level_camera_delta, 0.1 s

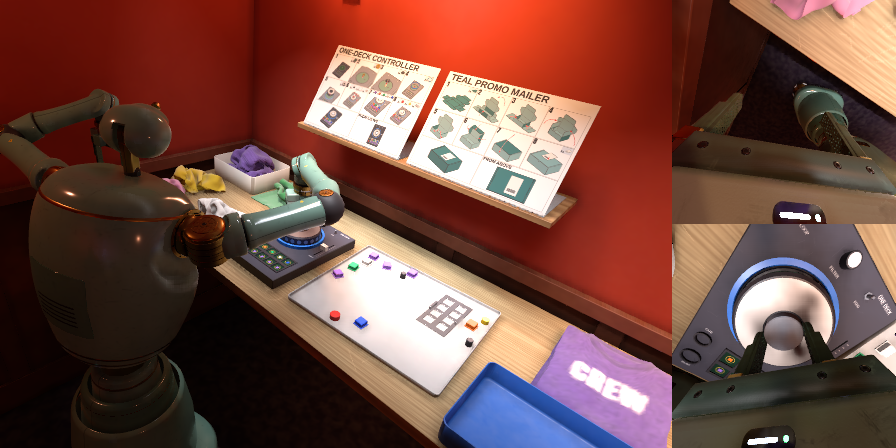R -41 731 1284, 1 100 1, 97 -1 24, 51. L -706 627 1383, -1 100 0, 90 1 -43, 110. Base. Camera 826, 5 49 87, 99 -11 0

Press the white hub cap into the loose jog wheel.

R500506500500500500490 L500500500 B500500500
